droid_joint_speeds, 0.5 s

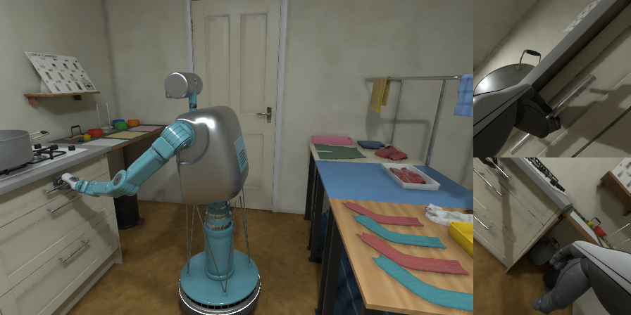R joints 39 73 -36 126 43 -64 49, 500 -328 828, 6 0 -100, 100 3 6, 70, tips 15 5 124, 21 89 126, 4 89 125. L joints 57 11 -49 45 -88 -33 129, 795 182 798, 86 3 -51, -51 -1 -86, 0, tips 13 -40 124, 17 -49 125, 4 -49 123. Torso joints 201. Base. Camera -357 1182 1322, 20 -94 -29, -98 -21 0

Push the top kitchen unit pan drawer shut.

[0.00, 0.00, 0.00, 0.00, 0.00, 0.00, 0.00, 0.27, 0.000, 0.000, 0.000, 0.000, 0.000, 0.000, 0.000, 0.000, 0.000, 0.02, -0.02, -0.02, -0.06, -0.03, -0.01, 0.06, 1.00, -0.002, -0.002, 0.000, 0.000, 0.002, 0.000, 0.000, 0.003, 0.001, 0.000, 0.000, 0.000, 0.000]
